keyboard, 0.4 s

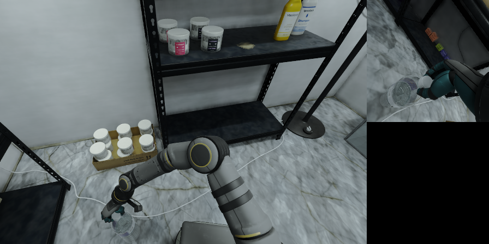R -267 745 203, 0 100 0, -88 0 -47, 25, tips 13 18 104, 18 56 105, 4 56 105. Base. Head 7 46. Camera 1041, 0 71 70, 100 0 0

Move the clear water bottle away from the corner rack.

> d22 r25 w8 x15 thumb 1 5 -2 index 0 -3 -1 middle 0 -1 -1
